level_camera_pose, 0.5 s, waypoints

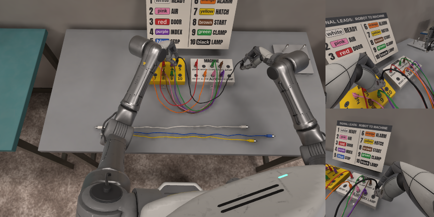R 363 870 590, -48 87 0, 1 1 100, 1, tips 16 38 135, 17 61 136, 7 48 67, -11 47 60. L 58 875 614, 44 88 -19, -34 -3 -94, 0, tips 17 -39 135, 17 -63 136, 7 -48 67, -11 -46 60. Base. Camera 1040, 0 92 40, 100 0 0
R591717397452587500501501600001t500500500i500500500m500500500r500500500 L514719403544588481466497406000t500500500i500500500m500500500r500500500 B500500500

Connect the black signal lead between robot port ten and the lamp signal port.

R587734403441581501501500600000t504530488i506470486m500500501 L520737407554582480466500406000t505470487i506529487r500500501
